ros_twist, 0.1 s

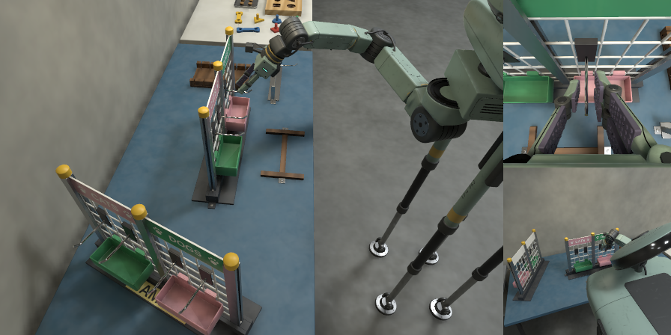R 813 -137 239, 61 1 -79, 1 -100 -1, 20. Base. Camera 661 826 931, 8 -66 -75, -99 -13 0

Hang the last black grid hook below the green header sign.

twist: {linear: {x: -0.111, y: -0.107, z: 0.076}, angular: {x: 0.00, y: 0.00, z: 0.00}}
gripper: {position: 0.020}
cmd_vel: {linear: {x: 0.000, y: 0.000}, angular: {z: 0.00}}
